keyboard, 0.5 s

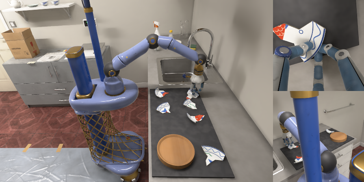R 373 735 995, 0 100 -1, 81 1 58, 9, tips 0 -21 147, 6 4 148, -7 4 148. Base. Camera 767, -4 57 82, 100 7 0

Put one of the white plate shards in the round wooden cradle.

> a4 w4 q8 x9 thumb 0 6 -2 index -5 -3 -4 middle 5 -3 -4
